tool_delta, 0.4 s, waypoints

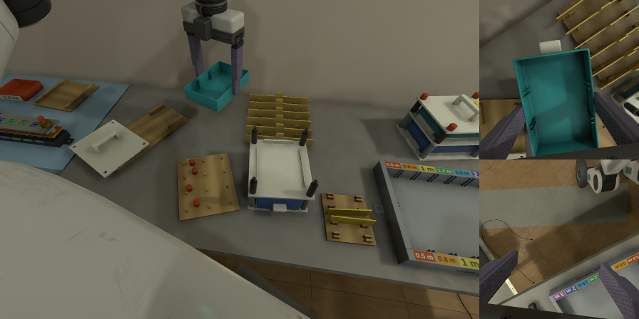R 497 277 -51, 0 100 0, -69 0 72, 128. L -57 330 520, 0 100 0, 85 1 -52, 101. Base. Head 29 52. Camera 495, 0 78 62, 100 0 0

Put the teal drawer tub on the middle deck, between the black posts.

R500500500 L469536487500500572495 B500500500
